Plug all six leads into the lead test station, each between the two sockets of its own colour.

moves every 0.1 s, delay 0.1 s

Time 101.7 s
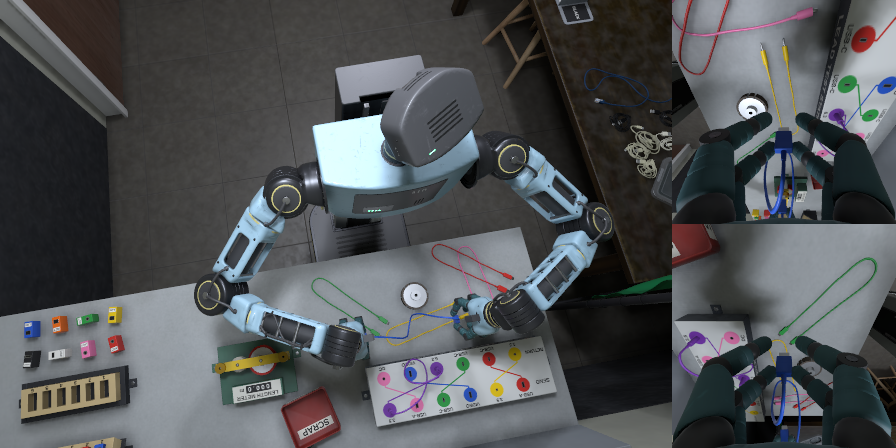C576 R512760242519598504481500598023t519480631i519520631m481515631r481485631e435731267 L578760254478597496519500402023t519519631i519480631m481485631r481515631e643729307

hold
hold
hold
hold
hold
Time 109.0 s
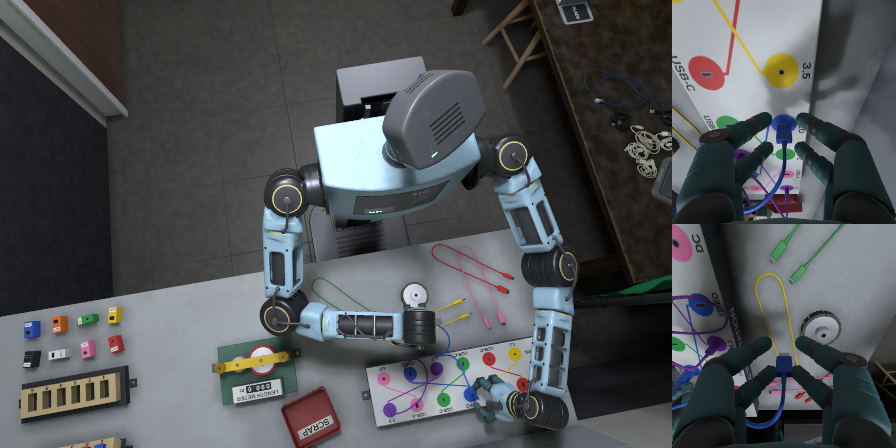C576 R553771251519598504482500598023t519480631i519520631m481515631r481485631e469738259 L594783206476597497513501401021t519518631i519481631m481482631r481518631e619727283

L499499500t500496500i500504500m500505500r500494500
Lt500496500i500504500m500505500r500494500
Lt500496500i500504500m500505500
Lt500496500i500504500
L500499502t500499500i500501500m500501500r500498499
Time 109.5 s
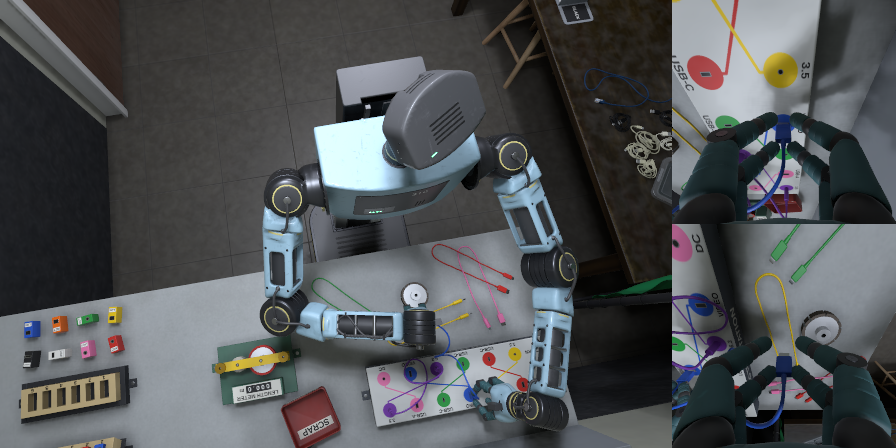C576 R553771251519598504482500598023t519480631i519520631m481515631r481485631e469738259 L594783205476597497513501401009t519512631i519487631m481489631r481510631e619727283

Lt500494498i500510496m500510496r500489495
Lt500488494i500519491m500520490r500480489
Lt500484492i500524487m500526485r500474485
Lt500489494i500517490m500525486r500475486
Lt500490495i500515491m500524487r500476487
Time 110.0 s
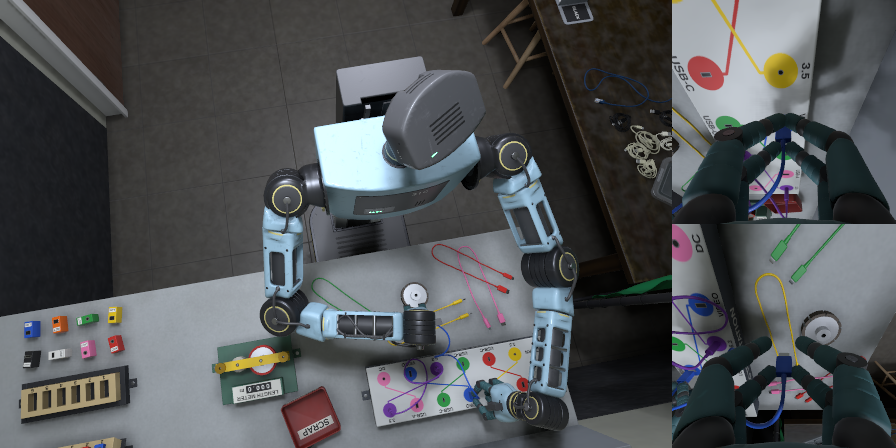C576 R553771251519598504482500598023t519480631i519520631m481515631r481485631e469738259 L594783205476597497513501401000t519506628i519496628m481490631r481509631e619727283

L499500502t500491496i500514492m500523488r500477488
L498501502
L498503502i500513493m500522488
L498505502t500491496m500521489r500478488
L499507502t500492496i500512494r500479489
L499509502m500520490
L500510502t500493497i500511494r500480490
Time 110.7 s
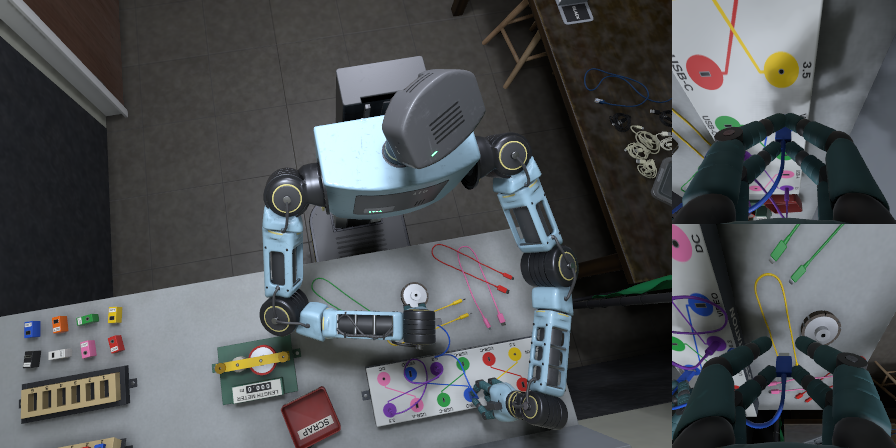C576 R553771251519598503482500598023t519480631i519520631m481515631r481485631e469738259 L594783205475597497513500401000t519506629i519495628m481490631r481509631e619727283

L500511501m500519490
L499511501
L499512502i500511495m500519491
L499512502r500481491
hold
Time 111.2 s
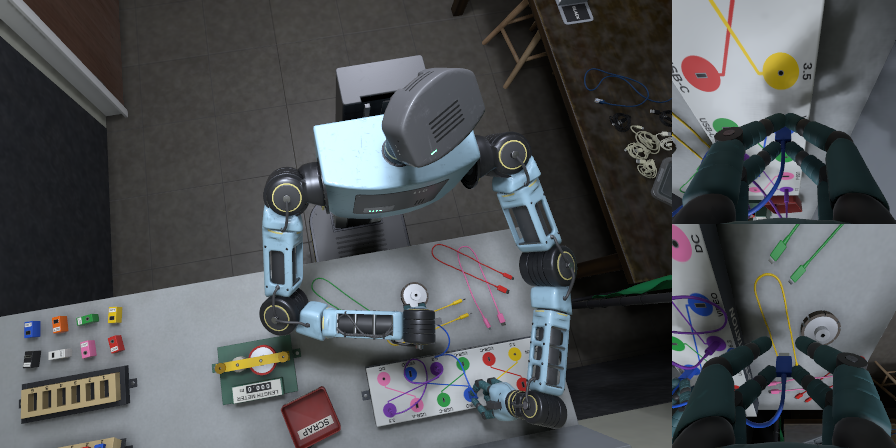C576 R553771251519598503482500598023t519480631i519520631m481515631r481485631e469738259 L594784205474597496513500401000t519506629i519495628m481490631r481509631e618728283

Li500511494r500480490
hold
Lt500493497r500481491
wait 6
L500511502
L501511502
hold
L499511502
L498511502
hold
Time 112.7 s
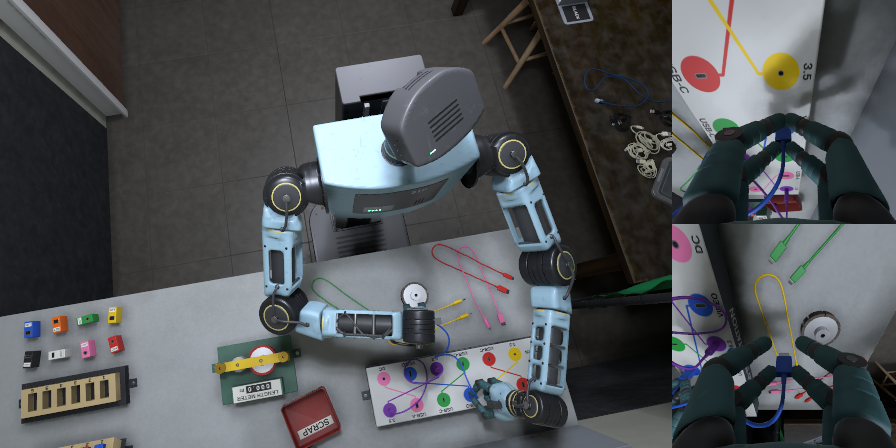C576 R552771251519598503482500598023t519480631i519520631m481515631r481485631e469738259 L594784205474596496513500401000t519507629i519495628m481490631r481509631e618728283

hold
L499511502
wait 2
R498495488 L499504502t500495498i500508496m500515493r500484493
R495490476500499501500 L500498502t500505500i500496500m500503497r500497497
R491488458 Lt500517502i500482502m500488500r500513500
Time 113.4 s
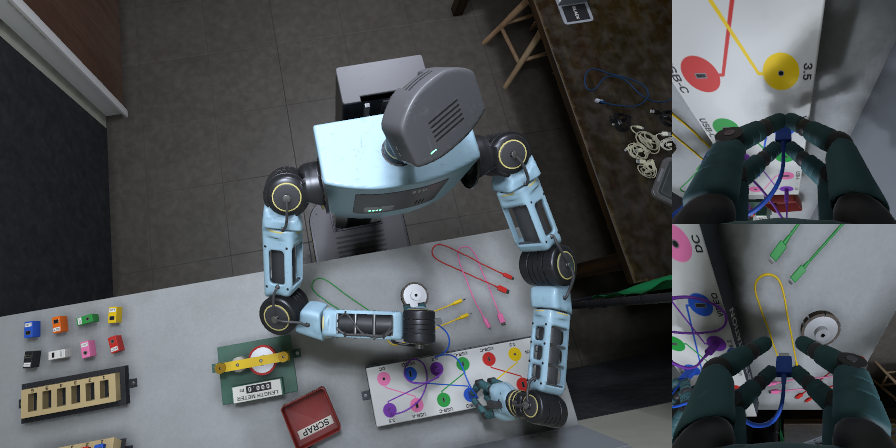C576 R552770250519598503482500598023t519480631i519520631m481515631r481485631e469737258 L594784205474597496513500401000t519507629i519495628m481490631r481509631e619728283

R488491446499499501500 L501499502t500520502i500478503m500483501r500518501
R486500438498500500500 L503491503m500481501r500521501
R485511437 L506480503m500489500r500512500
R487522446498501499500 L513466504m500495500r500505500
R490529458498501499500 L520455504m500499500
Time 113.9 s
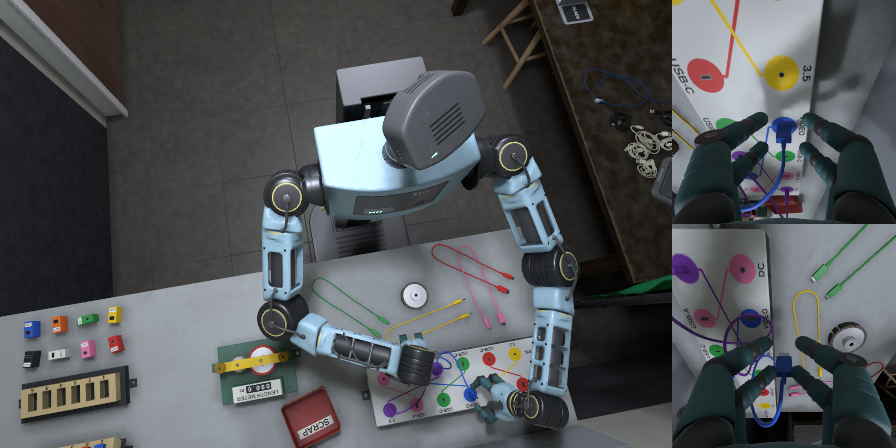C576 R548770228518598503481500598023t519480631i519520631m481515631r481485631e469733256 L595781206476597497513500401037t519527631i519474631m481473631r481528631e621726284

R493530473497501499500 L524444505499497499500r500499500
R496527485 L521437506498493497500
R497519493 L505441509495484494500
L485452515493476493500
L464472527493470495500e517509516
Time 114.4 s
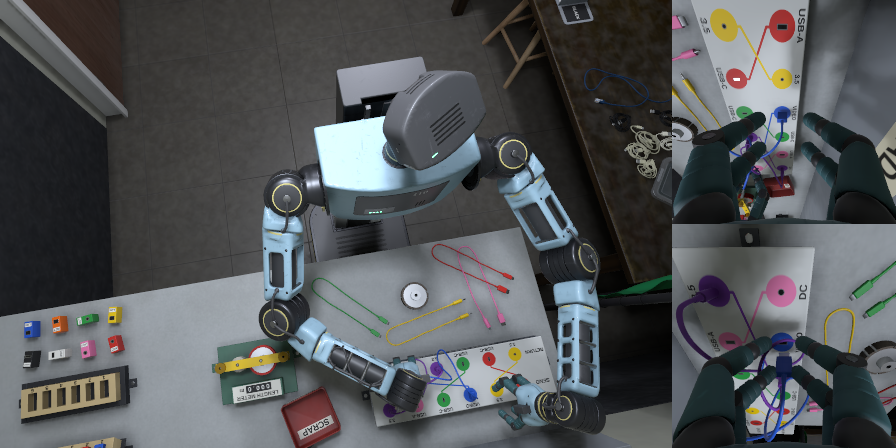C576 R546780218519598501482502598023t519480631i519520631m481515631r481485631e470734257 L602760207480598492523496403038t519527631i519473631m481472631r481527631e629719287

L450490539494468498500
L444506551497470502500
L445515558499473506500
L452518561502477508500
L459518560504480509500
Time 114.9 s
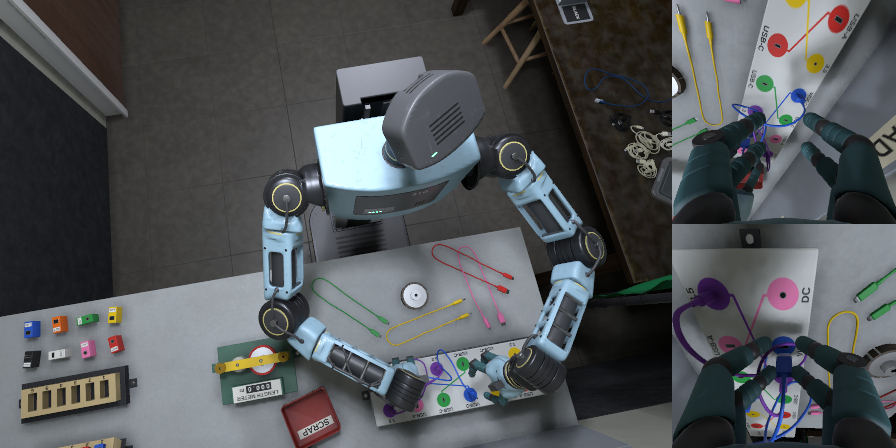C576 R546781218519598501482503598023t519480631i519520631m481515631r481485631e470735257 L584757223488597478559490420038t519527631i519473631m481472631r481527631e635727295

L468516553505485508500
L476512543505489506500
L485508528504493504500
hold
hold
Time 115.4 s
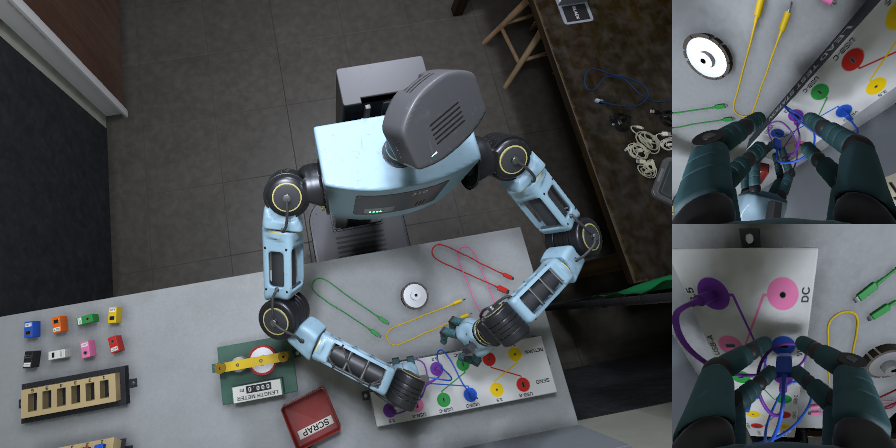C576 R546781218519598501482503598023t519480631i519520631m481515631r481485631e470735257 L574762241483596480573499432038t519527631i519473631m481472631r481527631e637732301

hold
hold
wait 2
R499502501
R499505500501501500500
R498508499
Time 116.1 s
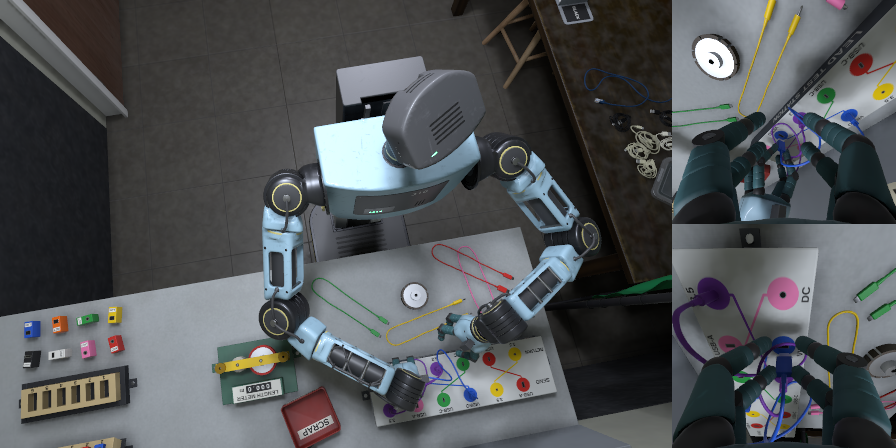C576 R546781218519598501482503598023t519480631i519520631m481515631r481485631e470735257 L573763241483597481574500433038t519527631i519473631m481472631r481527631e637732301

R498508499
hold
hold
R499501501
hold
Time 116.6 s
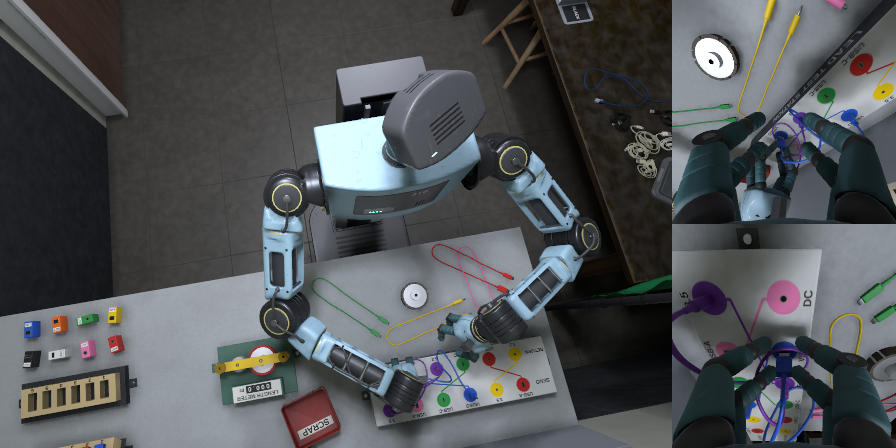C576 R545783217519598502483502599023t519480631i519520631m481515631r481485631e470735257 L573763241483597481574500433038t519527631i519473631m481472631r481527631e637732301

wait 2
R499499501501500501500
hold
R500501501
R500502501500499500500
R500503501
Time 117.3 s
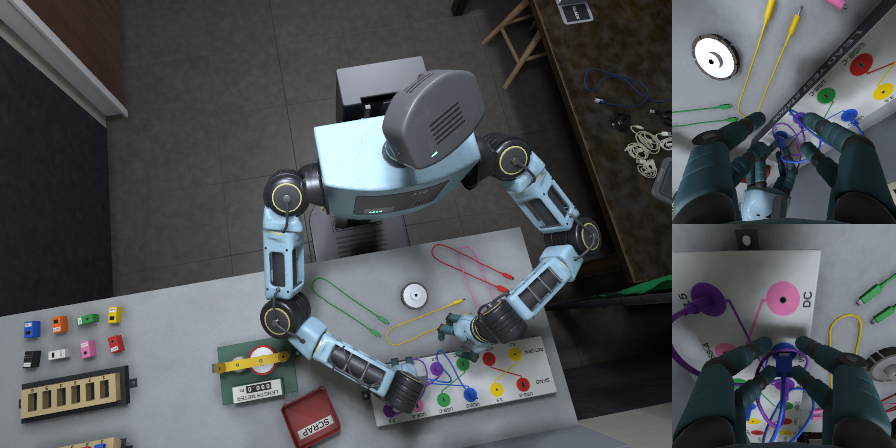C576 R545784217518598502483501599023t519480631i519520631m481515631r481485631e471735257 L573763241483597481574500433038t519527631i519473631m481472631r481527631e637732301

R499504501
R499505501
R499506501
R499507501 L499500501
R499507501
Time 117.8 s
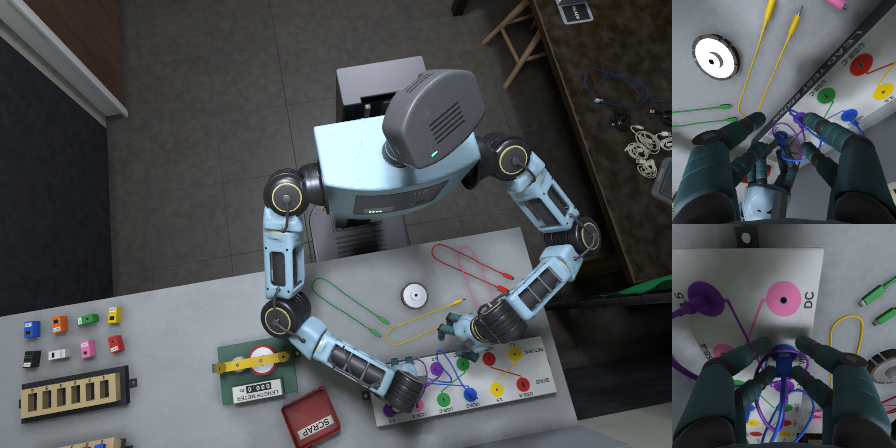C576 R545785217519598502482501598023t519480631i519520631m481515631r481485631e471736257 L573763242483597481574500433038t519527631i519473631m481472631r481527631e637732301

R499507501
hold
hold
hold
R499502501i500501500m500506501r500494500
R499499501m500508501r500493500
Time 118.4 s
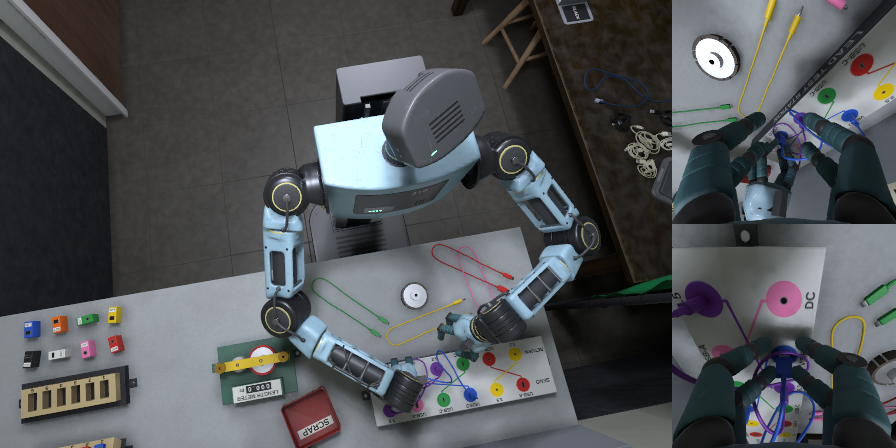C576 R546786217519598502482501598023t519480631i519520631m481515631r481485631e471736257 L573763242483597481574500433038t519527631i519473631m481472631r481527631e637732301

Rm500508501r500493500
Rm500504500
R499497502m500500499r500499500
Rm500498500r500501500
R499496501r500502500
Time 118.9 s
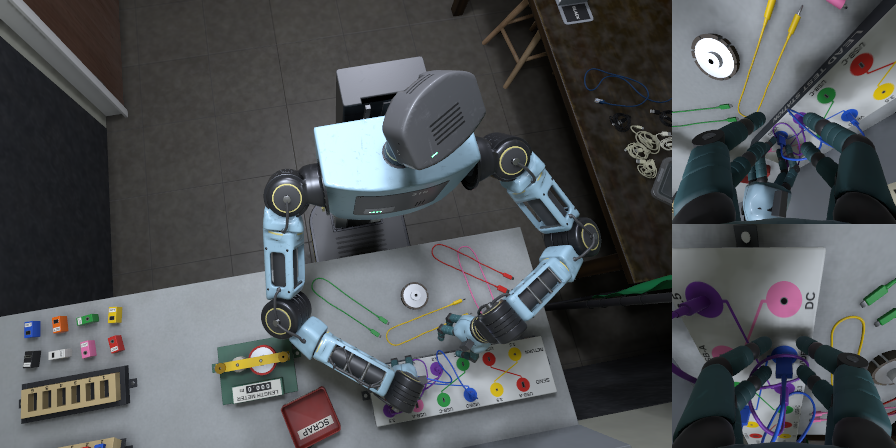C576 R545785218518598502482501598024t519480631i519520631m481521631r481478631e471736257 L573763242483597481574500433038t519527631i519473631m481472631r481527631e637732301

R500494501
R500491500
R500491501
R500493501
hold
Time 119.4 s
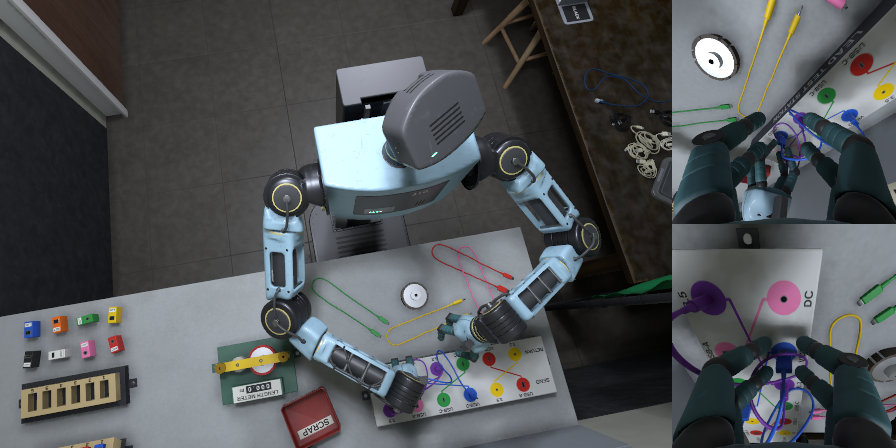C576 R546783217518598502482501598024t519480631i519520631m481520631r481480631e471735257 L573763242483597481574500433038t519527631i519473631m481472631r481527631e637732301

hold
hold
hold
R501499501t500505500i500494500m500494500r500504500
R502499500
Rt500505500m500494500r500504500
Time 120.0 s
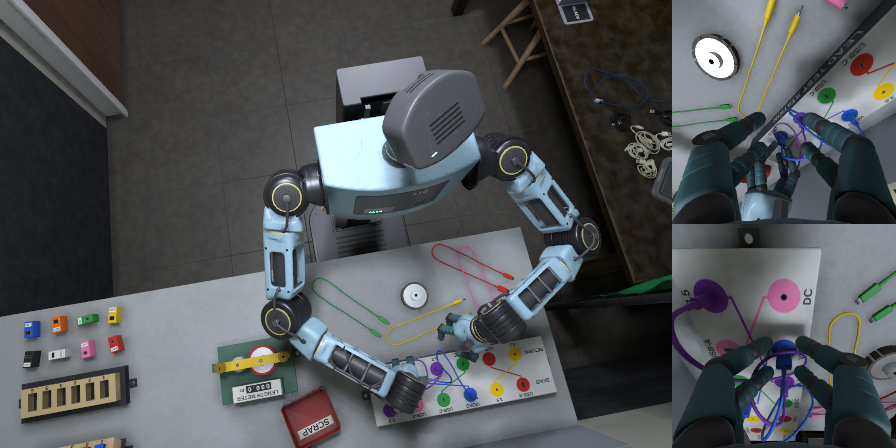C576 R546782217518598502482501598017t519483631i519517631m481517631r481482631e471735257 L573763242483597481574500433038t519527631i519473631m481472631r481527631e637732301

Rt500505500i500494500m500494500r500504500
R499500501t500505500i500494500m500494500r500504500
R497501502t500505500r500504500
R497503502r500504501
R498505501i500498499m500498499r500501500
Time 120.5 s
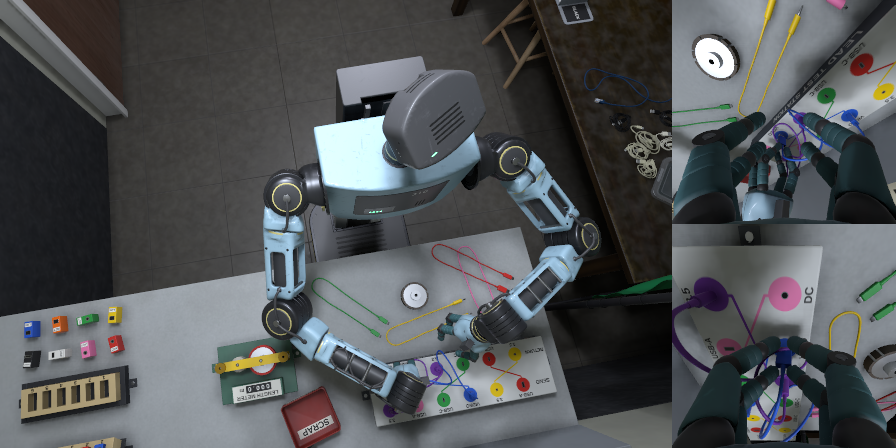C576 R546783217519598502482501598003t519490631i519510631m481509631r481487631e471735257 L573763242483597481574500433038t519527631i519473631m481472631r481527631e637732301

R499506500i500499500m500499500r500503500
R499508500m500500501r500504500
R499510500m500500501
R499512500r500505500
R498513500r500505499
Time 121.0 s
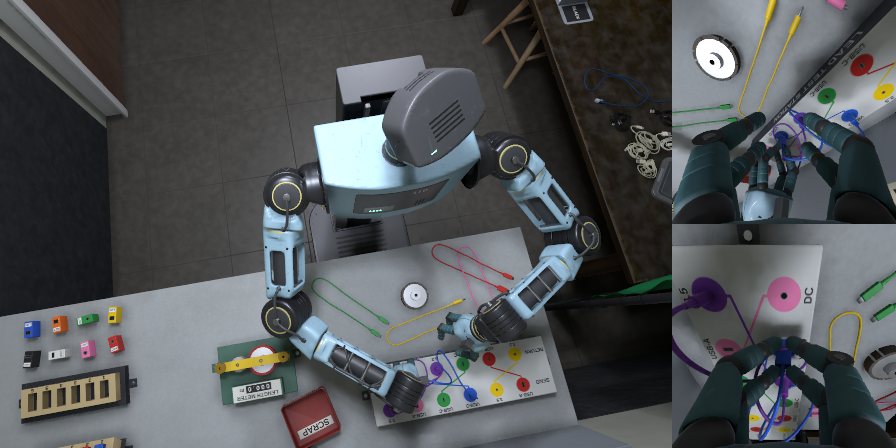C576 R546783218519598502482501598002t519491631i519509631m481510631r481489632e471735257 L573763242483597481574500433038t519527631i519473631m481472631r481527631e637732301

R498513501
R498511501m500499500
hold
R499511501
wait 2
R499503501t500488500i500512500m500512501r500490500 L502499505500505502500
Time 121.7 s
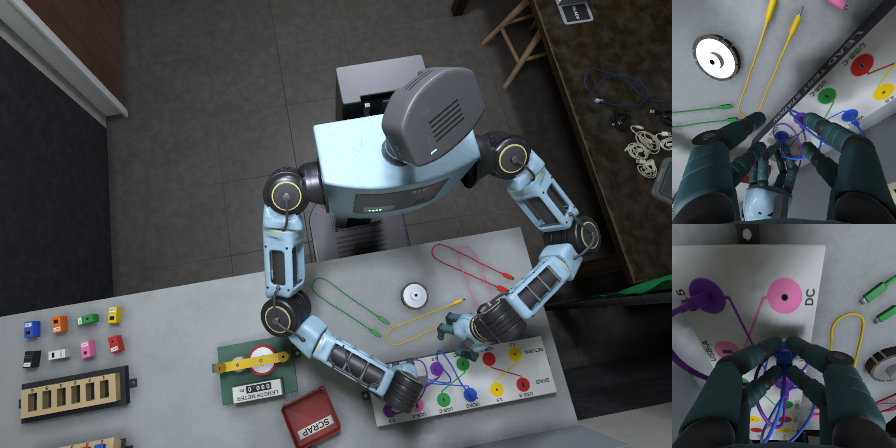C576 R546784217520598502482502598002t519491631i519509631m481510631r481491631e471736257 L573763242483597481574500433038t519527631i519473631m481472631r481527631e637732301

R499497501t500482500i500518500m500521501r500480500 L504499511500511503500
R498497501m500525501r500477500 L508499522500518504500
R497495501m500521500 L511498532500523505500
R494487502m500505500r500495500 L512498541499528506500
R490476501m500497500 L513498545497530506500
